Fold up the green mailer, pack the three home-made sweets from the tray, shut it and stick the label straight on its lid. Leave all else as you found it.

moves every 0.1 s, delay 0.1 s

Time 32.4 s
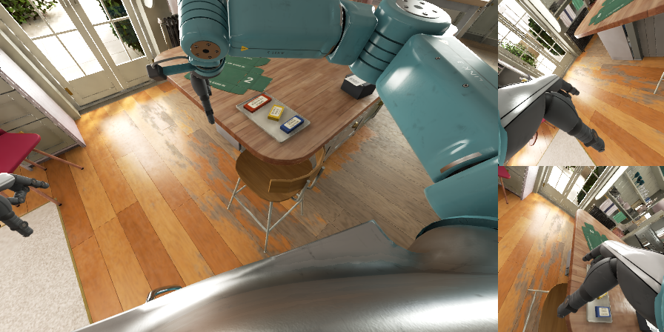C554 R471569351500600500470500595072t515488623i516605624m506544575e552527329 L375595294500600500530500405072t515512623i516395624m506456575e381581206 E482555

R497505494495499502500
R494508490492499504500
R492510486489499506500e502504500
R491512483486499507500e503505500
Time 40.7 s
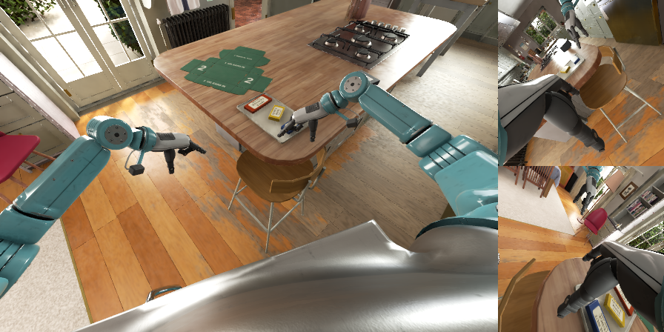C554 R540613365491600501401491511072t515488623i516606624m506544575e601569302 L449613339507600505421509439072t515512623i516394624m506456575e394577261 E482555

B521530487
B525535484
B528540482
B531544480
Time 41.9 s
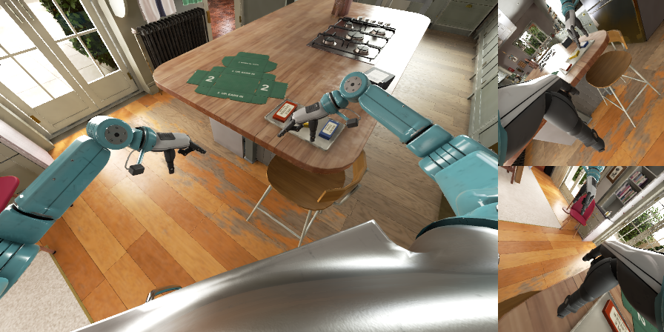C554 R540613365491600501401491511072t515488623i516606624m506544575e601569302 L449613340507600505421509439072t515512623i516394624m506456575e395577261 E482555

B540556475
B538554476
B536552477
B534549478
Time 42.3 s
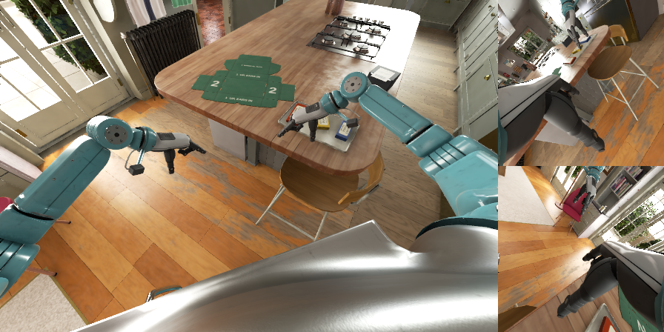C554 R540613365491600501401491511072t515488623i516606624m506544575e604569302 L449613339507600505421509439072t515512623i516394624m506456575e398577259 E482555

B532545479
B529541482
B525536484
B521530486
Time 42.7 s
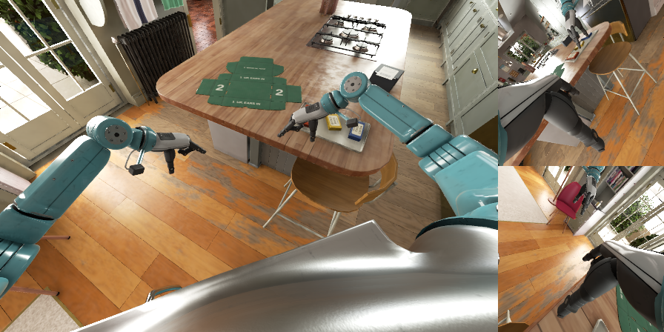C554 R540613365491600501401491511072t515488623i516606624m506544575e603569302 L449613339507600505421509439072t515512623i516394624m506456575e397577259 E482555

B517525489
B513519492
B509513494
B505507496
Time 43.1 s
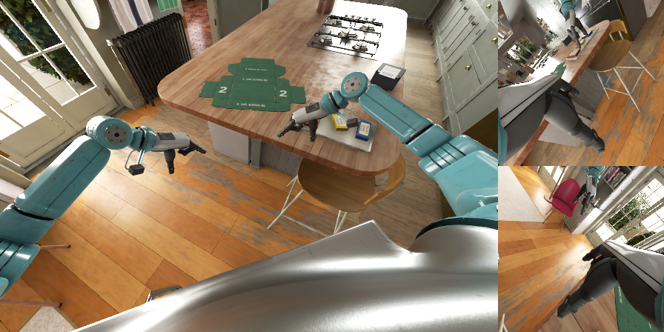C554 R540613365491600501401491511072t515488623i516606624m506544575e602569302 L449613339507600505421509439072t515512623i516394624m506456575e396577260 E482555

B503503498
B507501498
B514501495
L499501502 B522503492
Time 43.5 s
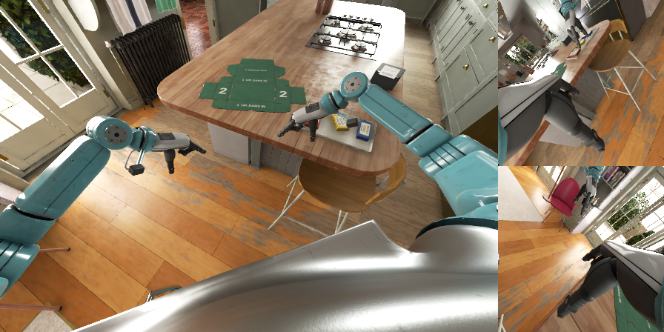C554 R540613365491600501401491511072t515488623i516606624m506544575e601569303 L449613340507600506421509439072t515512623i516394624m506456575e394577261 E482555

B530504489
B537505486
B543505483
B548506481
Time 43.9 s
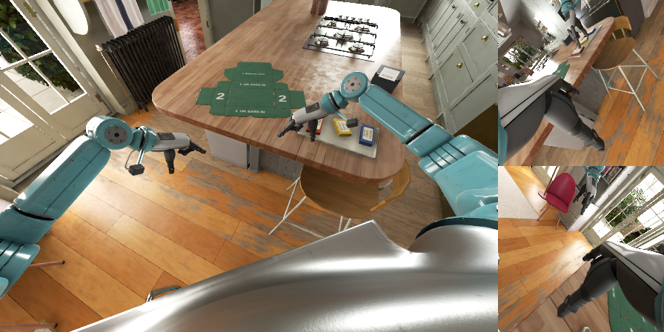C554 R540613365491600501401491511072t515488623i516606624m506544575e601569303 L449613340507600506421509439072t515512623i516394624m506456575e395577261 E482555

B554507480
B559507478
B563507476
B566507475
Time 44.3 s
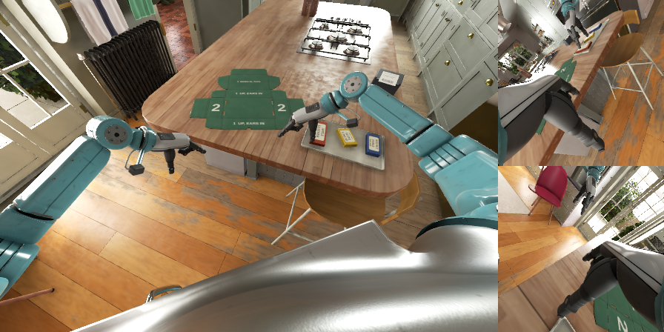C554 R540613365491600501401491511072t515488623i516606624m506544575e601569302 L449613340507600506421509439072t515512623i516394624m506456575e395577261 E482555

B568508474
B570508473
B571508473
B571508473
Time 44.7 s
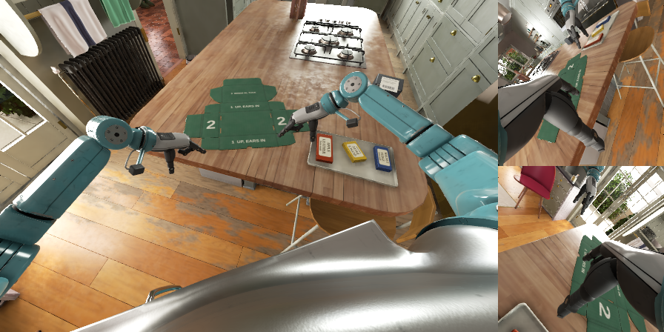C554 R540613365491600501401491511072t515488623i516606624m506544575e601569302 L449613340507600505421509439072t515512623i516394624m506456575e395577261 E482555

B570508473
B569508474
B566507475
B563507476
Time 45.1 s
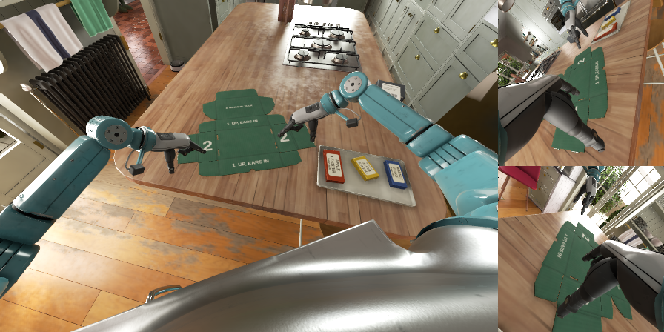C554 R540613365491600501401491511072t515488623i516606624m506544575e601569302 L449613339507600505421509439072t515512623i516394624m506456575e395577261 E482555

B559507477
B555506479
B549506481
B543505484
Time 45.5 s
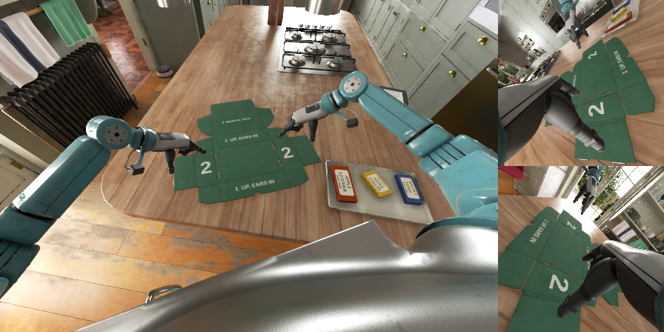C554 R540613365491600501401491511072t515488623i516606624m506544575e601569302 L449613339507600505421509439072t515512623i516394624m506456575e395577260 E482555

B537505486
B531504488
B524503491
B516502494
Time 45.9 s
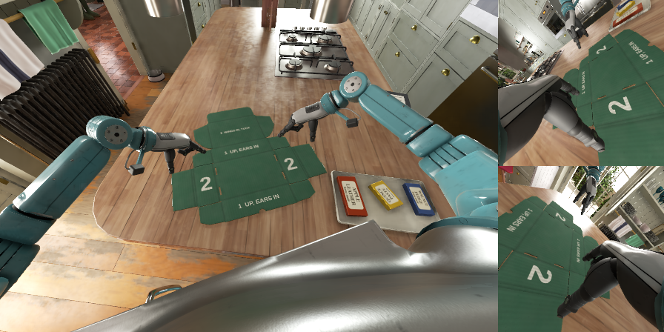C554 R540613365491600501401491511072t515488623i516606624m506544575e602569301 L449613339507600505421509439072t515512623i516394624m506456575e395577259 E482555

B508501497
hold
hold
hold
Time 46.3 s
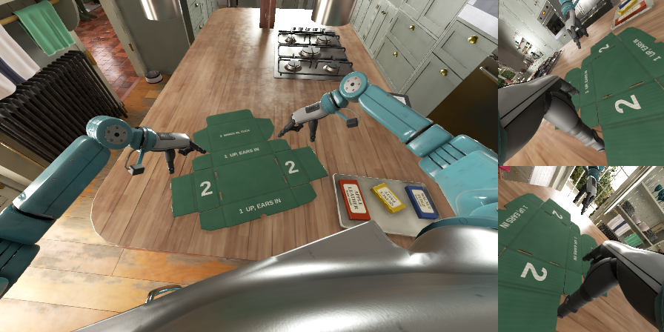C554 R540613365491600501401491511072t515488623i516606624m506544575e601569302 L449613340507600505421509439072t515512623i516394624m506456575e395577261 E482555

hold
hold
R498504504t500505501i500495501 L500504504t500495501i500505501
R496508508t500511501i500489501 L499508508t500489501i500511501
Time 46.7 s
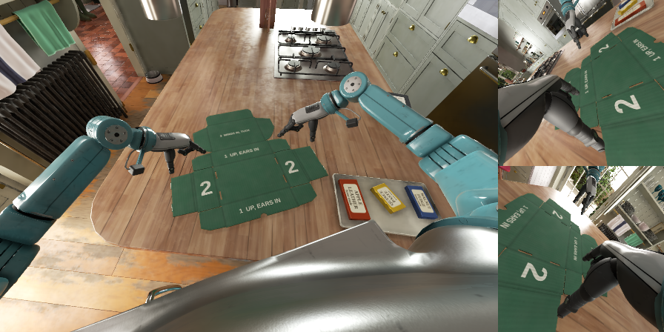C554 R540614366491600501401491511070t515489623i516604624m506544575e600570303 L449614340507600505421509439070t515511623i516396624m506456575e395577261 E482555

R495510510t500512501i500489501 L499510511t500488501i500511501
R496509510t500511499i499488495 L499509512t500489499i499512495
R495509510t500510494i500487488 L499509511t500490494i500513488
R495510510t500512486i501486483 L499509510t500488486i501514483
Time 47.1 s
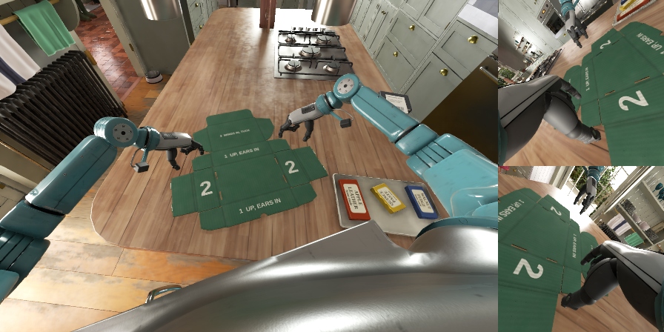C554 R538618370491600501401491511045t515504623i515586620m506544575e596572305 L449618345507600505421509439045t515496623i515414620m506456575e398578264 E482555

R495510510t500511484i500493489 L498510510t500489484i500507489
R496510510t500504491i500497494 L499510511t500496491i500503494
R496509510t500503496i500501500 L499510511t500497496i500499500
R495509509t500503500i500498500m500500499 L499510510t500497500i500502500m500500499
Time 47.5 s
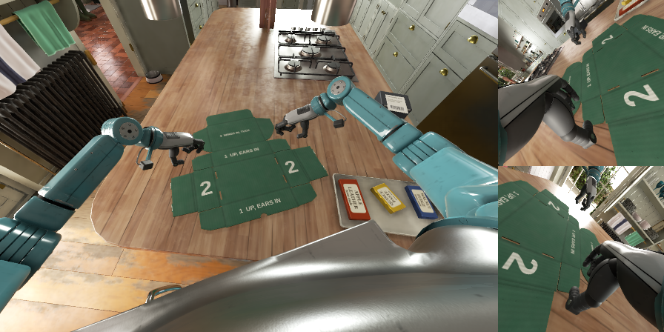C554 R536622374491600501401491511032t516514609i516578608m506544575e590573308 L448622349507600505421509439032t516486609i516422608m506456575e402578267 E482555

R496510509t500502498i500499499 L499510509t500498498i500501499
R496511508t500502499i500498499 L499511509t500498499i500502499
R497512506t500506499i501495499m500500497 L499512507t500494499i501505499m500500497
R498513504t500500499i500500499m500500501 L500513505t500500499i500500499m500500501
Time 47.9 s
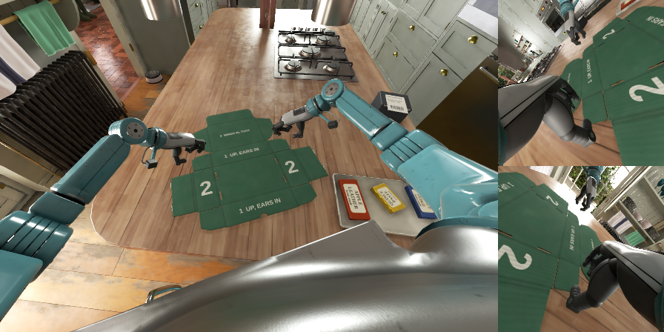C554 R535627377491600501401491511027t516518608i516576608m506544573e585574311 L448627353507600505421509439027t516482608i516424608m506456573e406578269 E482555

R498514503i500501500 L500514503i500499500
R499514502 L499514502m500500502
R500514501 L500514501i500499500
R500514500500500499500 L500513500
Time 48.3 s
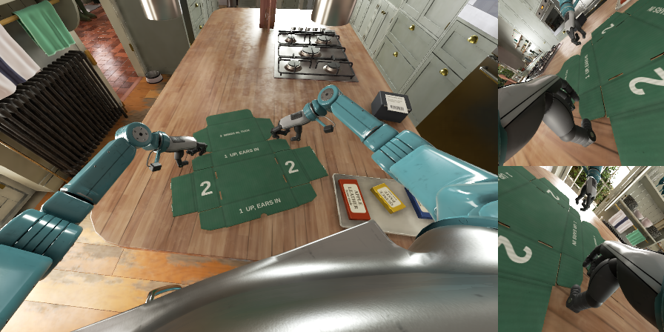C554 R534632378491600501401491511028t516517607i516576608m506544575e582575311 L448632354507600505421509439028t516483607i516424608m506456574e408579270 E482555

R500509499 L500509499
hold
L500500500
hold
hold
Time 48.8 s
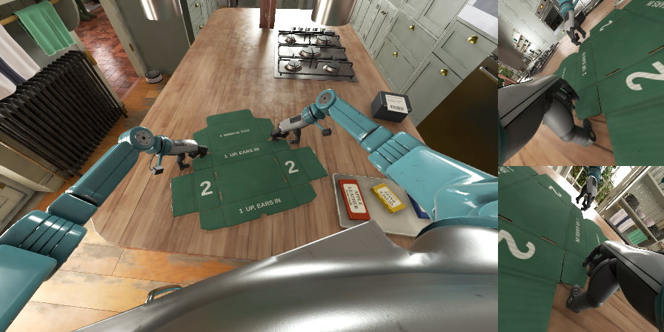C554 R534635378492600501401492511029t516517607i516576608m506544575e581576311 L448635353507600505421509439029t516483607i516423607m506456574e409580270 E482555

R500501501 L500501500
R500503501 L500503500
R500505500 L500505500
R500505500 L500505501
R500505500 L500505500
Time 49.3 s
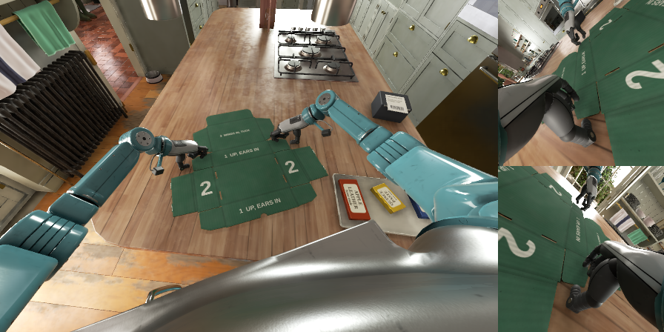C554 R534636378492600501401492511029t516517607i516576608m506544575e580576311 L448636354507600505421509439029t516483607i516423607m506456574e410580270 E482555

R500505501 L500505500
R501505500 L500505500
R500500500 L500500500
Lt501500500
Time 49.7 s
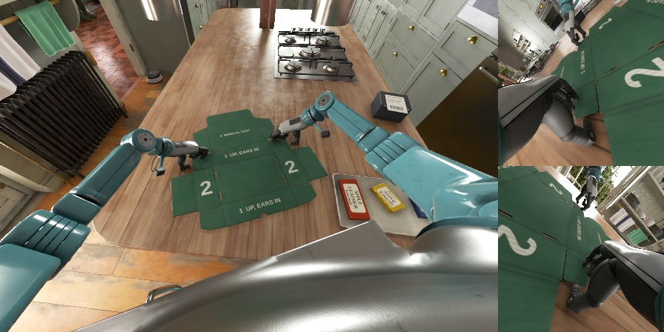C554 R534637378492600501401492511028t516517607i516576608m506544575e580577312 L448637354507600506421509439028t515483607i516423607m506456574e410580271 E482555

R500500500t501500500
hold
hold
hold
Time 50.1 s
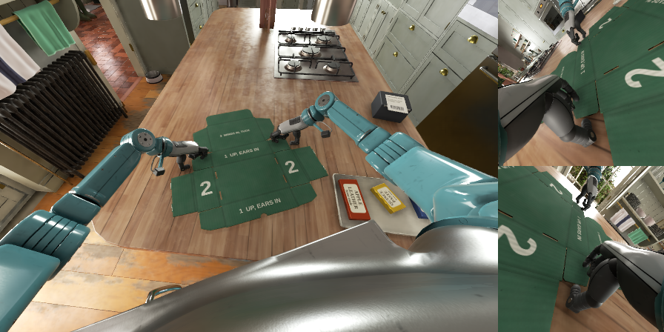C554 R534637378492600501401492511028t516517607i516576608m506544575e580577312 L448637354507600505421509439029t516483607i516423607m506456574e410580270 E482555

R500500500500500501500 L500500500500499500500
L501501500
R498501499 L502501500
R496501499501500500500t499500500 L504501501
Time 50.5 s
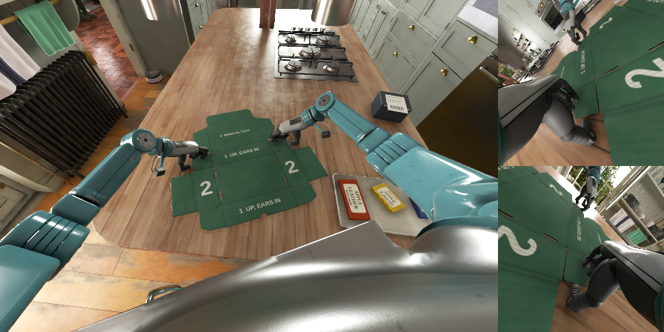C554 R534637378491600501401491511028t516517607i516576608m506544575e580577311 L448637354507600506422509439029t516483607i516423607m506456574e410580270 E482555

R495501499 L505501501
R496501499 L505501502
R495500498 L505501502
R494500498 L505501502
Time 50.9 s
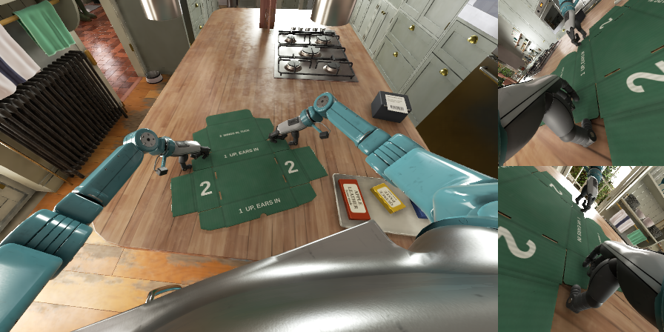C554 R532637377491600502401491511029t515516607i516576608m506544575e580577311 L449637354506600505422508439029t516484607i516423607m506456574e411580271 E482555

R501501501 L500501500t500499500
Rt502501499
Rt502501499 L499501500
hold
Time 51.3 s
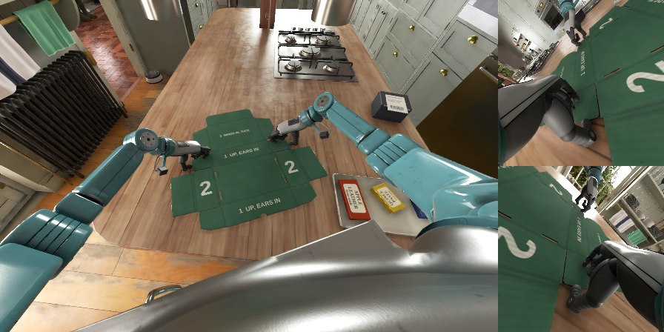C554 R533637378491600502401491511028t516517606i516576608m506544575e580577311 L449637354507600505422509439028t516483607i516423607m506456574e411580270 E482555

Lt499499499
hold
R499500499 L501501500
R498500499499500500500t501500500
R493501499 L497501499
R485501498 L489501498
R478501497 L482501497t501500500
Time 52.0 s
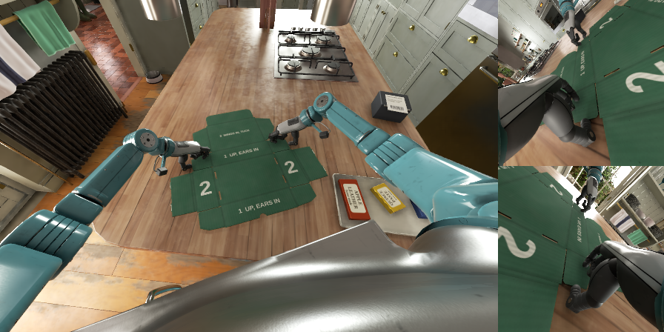C554 R531637377491600501401491511029t516517607i516576608m506544575e579577311 L448637354507600506421509439028t515482606i516423607m506456574e410581270 E482555

R476501497 L479501496t501501500
R476500497500499501500 L480501495
R476500497 L480501495499499499500
R476501497500499500500 L479501496t501500500
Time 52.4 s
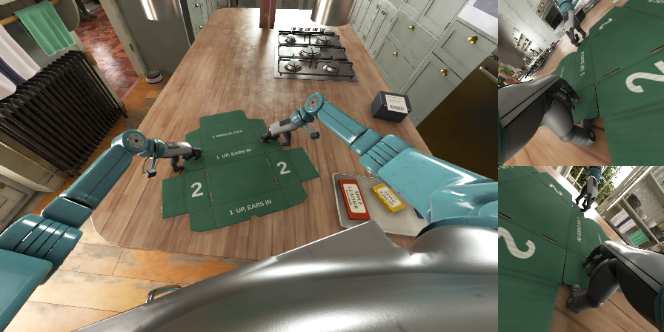C554 R523637376491600501401491510029t516516607i516576608m506544575e575579312 L440637352507600506422509439029t515483607i516423607m506456574e406580267 E482555

R476501497 L479501495500499500500
R476500497 L479502495
R476500497 L479502496
R476500498500499501500 L479502496
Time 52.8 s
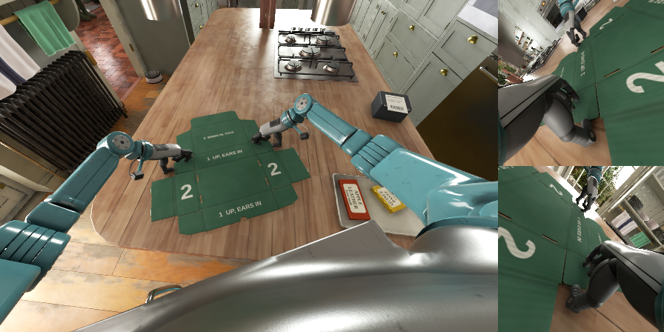C554 R514637375492600501401492509029t516516607i516576608m506544575e571579313 L431637350507600505422509438029t516483607i516423607m506456574e402580265 E482555

R476500498t501502499 L479501495500499500500t501500500
R476500497 L479502495
R476500497 L479502496
R480500498 L484502497
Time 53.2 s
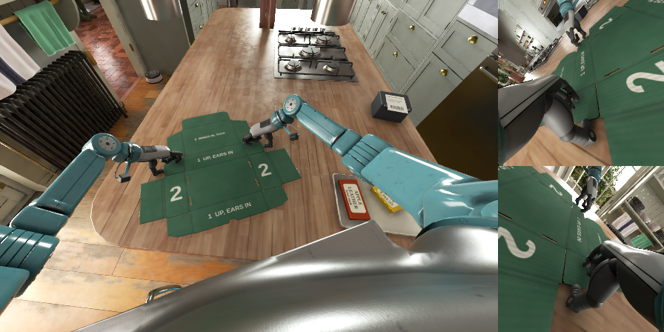C554 R506637374491600500401491508028t516517607i516576608m506544575e567580313 L423637349507600506423509437029t516483607i516423607m506456574e400579264 E482555

R488500499 L492502498
hold
Lt501499500
hold
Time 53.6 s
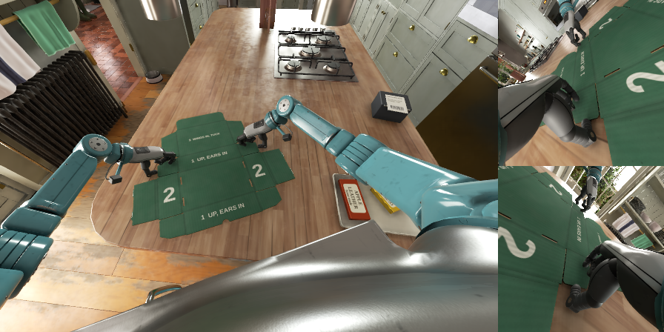C554 R501637374491600500401491508028t516517606i516576608m506544575e564580314 L419637348506600505423508437029t516483607i516423607m506456574e398579263 E482555

B499501499
Rt501500500 B496506493
B489517480
L502501499500500499500 B480529466
B474540455
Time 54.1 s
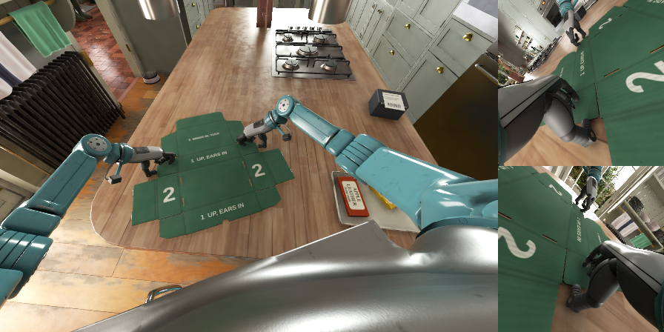C554 R501637374491600500401491508028t516517607i516576608m506544575e563580310 L418637348506600505423508437028t516483607i516423607m506456574e397579262 E482555

B470547448
L501502500 B468550444
B468549445
Lt502500499 B471545449
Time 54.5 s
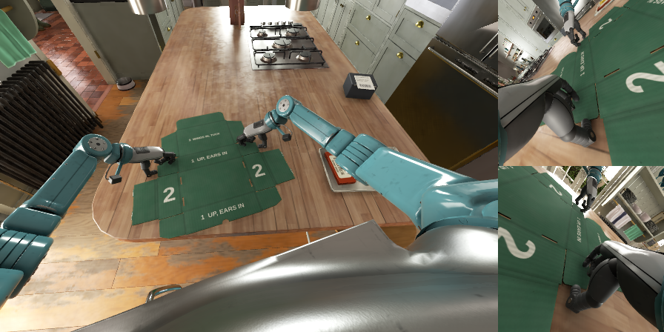C554 R501637374491600500401491508029t516517607i516576608m506544575e564580310 L419637348507600505423509437028t516483607i516423607m506456574e398579263 E482555

B476537457
Rt501501499 B483527469
B491515482
hold
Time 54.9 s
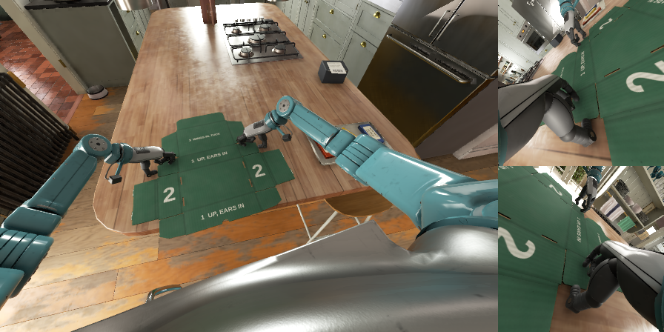C554 R501637374491600501401491508029t516516607i516576608m506544575e564580314 L419637348507600505423509437028t516483607i516423607m506456574e399579264 E482555

hold
hold
hold
Lt500499499
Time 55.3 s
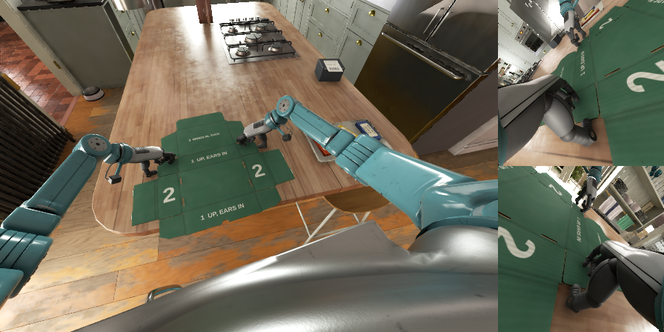C554 R501637374491600500401491508028t517517607i516576608m506544575e564580314 L418637348507600505423508437029t517483607i516423607m506456574e398579263 E482555

hold
hold
R498500499500499500500 L503501500
R497499499 L504500500
R496495499501500500500 L504496500
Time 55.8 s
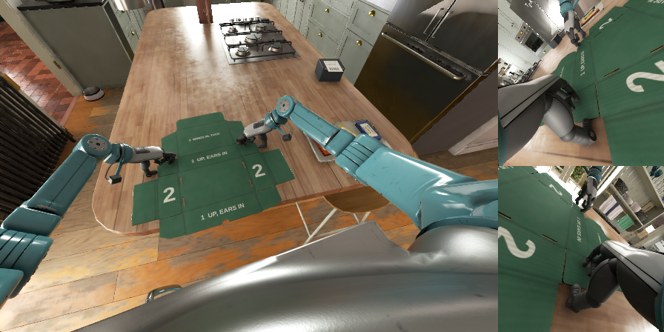C554 R501637374491600500401491508028t516517607i516576608m506544575e564580314 L419637348507600505423508437028t516483606i516423607m506456574e398579263 E482555

R496489499 L505490501
R495485498 L506485502
R493483498 L507483503
R491483497t501502499 L509483503
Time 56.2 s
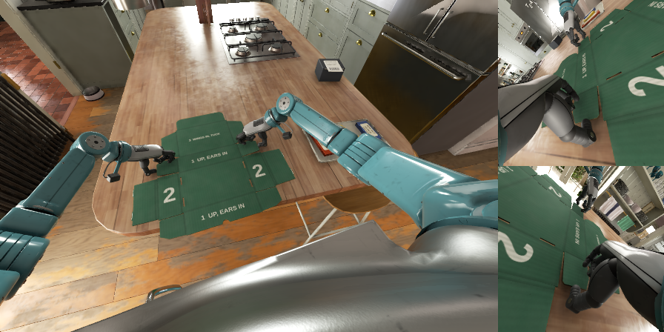C554 R501633373492600501401491508029t516516607i516576608m506544575e565579314 L419634348507600505423508437029t516484607i516423607m506456574e397578262 E482555

R489483497 L512483504
R486483496 L515483505
R483483495 L518483506
R479485494 L521485507
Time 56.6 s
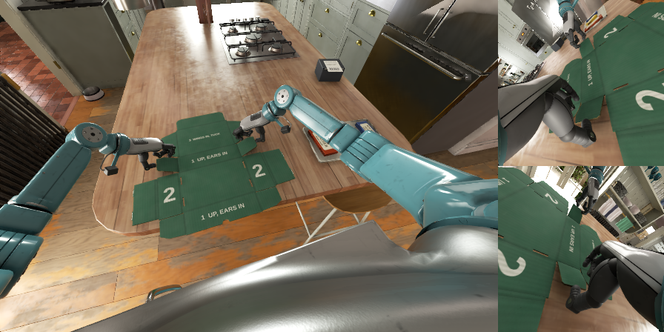C554 R497625372492600502401491508029t516516607i516576608m506544575e566577316 L423625349507600505423509437029t516484607i516423607m506456574e396576264 E482555

R477488493t501502499 L523489507
R475492492 L525492508
R474496492 L526496508
R474499492 L527500509
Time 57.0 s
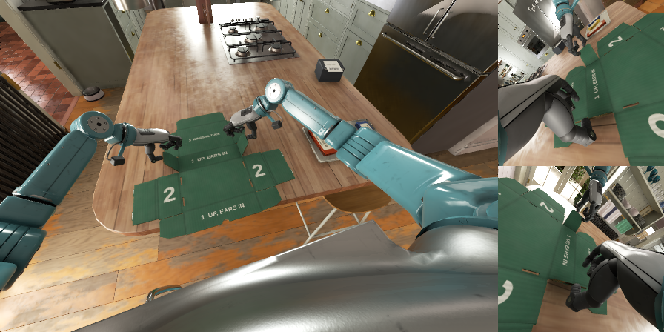C554 R488619370491600501401491508026t516519606i516576608m506544575e561577317 L432619352507600505423509437027t516482606i516423607m506456574e399575267 E482555

R475503493500501500500t500499500 L525505509500498500500t500501500
R478509495500508500500t500498501 L522511508500492500500
R481515497500515500500 L518515508500485500500t500502500
R483516497500519501500t500498501 L516515508501481500500t500502500
